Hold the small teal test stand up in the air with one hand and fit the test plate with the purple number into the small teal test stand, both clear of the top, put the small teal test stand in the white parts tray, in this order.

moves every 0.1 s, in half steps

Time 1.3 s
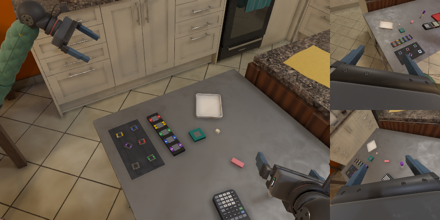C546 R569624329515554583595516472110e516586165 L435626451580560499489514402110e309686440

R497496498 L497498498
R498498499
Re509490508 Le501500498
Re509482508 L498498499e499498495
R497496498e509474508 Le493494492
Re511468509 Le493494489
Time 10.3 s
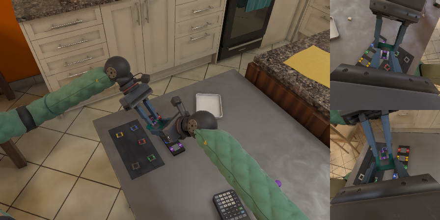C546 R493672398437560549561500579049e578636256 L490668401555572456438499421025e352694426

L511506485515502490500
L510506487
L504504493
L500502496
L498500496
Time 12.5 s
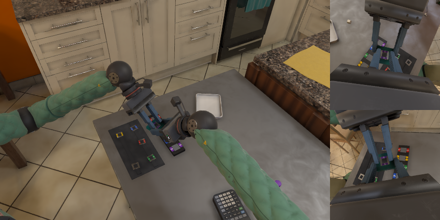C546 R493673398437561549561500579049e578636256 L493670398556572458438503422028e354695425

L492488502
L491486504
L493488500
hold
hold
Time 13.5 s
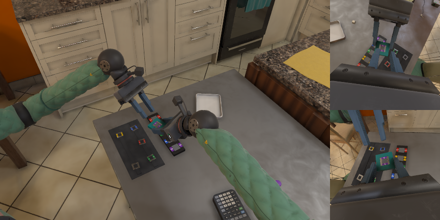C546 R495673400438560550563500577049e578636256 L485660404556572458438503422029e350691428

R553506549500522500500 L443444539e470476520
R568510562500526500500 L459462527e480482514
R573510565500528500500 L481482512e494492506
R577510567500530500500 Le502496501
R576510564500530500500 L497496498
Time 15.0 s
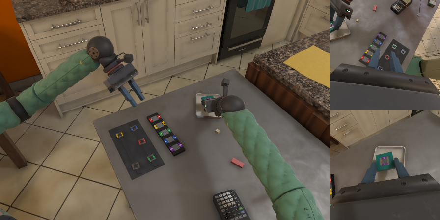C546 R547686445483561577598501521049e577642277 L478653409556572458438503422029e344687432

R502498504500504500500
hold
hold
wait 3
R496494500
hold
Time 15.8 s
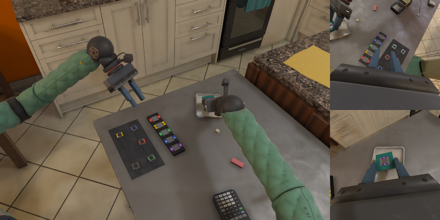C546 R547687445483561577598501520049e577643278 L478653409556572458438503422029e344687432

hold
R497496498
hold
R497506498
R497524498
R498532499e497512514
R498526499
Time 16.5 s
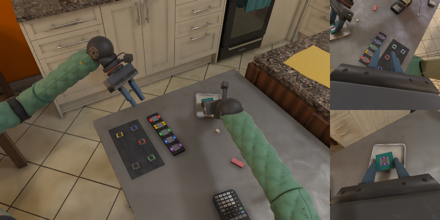C546 R547691445483561577598501520049e577644278 L478653409556572458438503422029e344687432

R498514499501500498500
R497508498
R497502498
hold
hold
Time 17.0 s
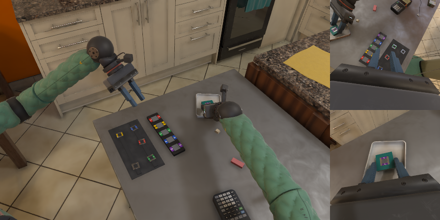C546 R547694445484561578598500520049e577645278 L478653409556572458438503422029e344687432

R498496499500500500511
hold
hold
hold
R497494498
R499478495
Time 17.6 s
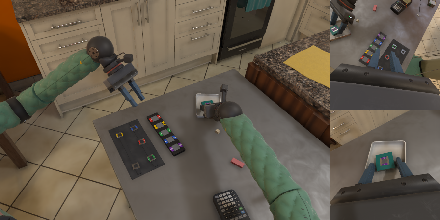C546 R547694445484561578598501520060e577645278 L478653409556572458438503422029e344687432

R500458488
R501438478
R503424467
R505418459
R504422456
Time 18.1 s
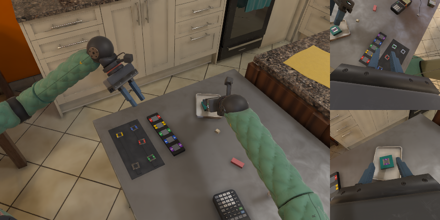C546 R548681440484561578598500520060e578639271 L478653409556572458438503422029e344687432

R506432457e505472468
R506436462
R504450470
R501464478
R499480490
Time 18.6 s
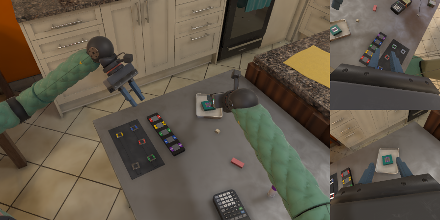C546 R550666430484561578598500520060e579632262 L478653409556572458438503422029e344687432

R498490496
hold
hold
hold
hold
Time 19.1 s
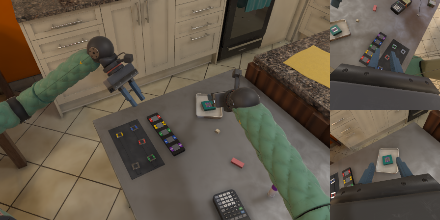C546 R550664429484561578598501520060e579632262 L478653409556572458438503422029e344686432

hold
R498496499
hold
hold
hold
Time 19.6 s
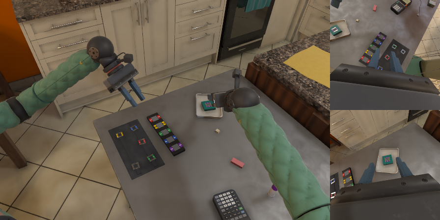C546 R551664429484561578598501520060e579632262 L478653409556572458438503422029e344686432

done
